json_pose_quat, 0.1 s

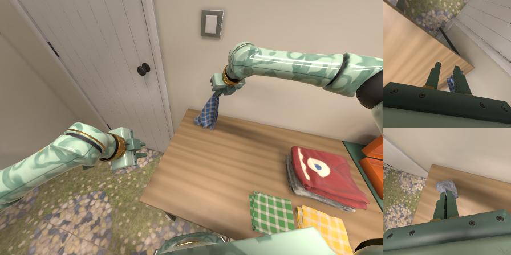R 618 -193 1032, 53 8 -84, 6 -100 -5, 2. L 424 130 952, 45 -27 -85, 90 14 42, 28. Base. Head -8 48. Camera 154 -11 1347, 66 -9 -74, -14 -99 0
{"right": {"position": [0.618, -0.193, 1.032], "rotation": [0.034, -0.960, -0.022, -0.277], "gripper": 0.002}, "left": {"position": [0.424, 0.130, 0.952], "rotation": [0.265, 0.653, 0.707, 0.054], "gripper": 0.028}, "base": [0.000, 0.000, 0.000], "head": [-0.139, 0.837]}

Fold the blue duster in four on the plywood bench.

{"right": {"position": [0.604, -0.177, 1.060], "rotation": [0.030, -0.963, -0.005, -0.269], "gripper": 0.000}, "left": {"position": [0.427, 0.139, 0.957], "rotation": [0.275, 0.651, 0.706, 0.039]}}
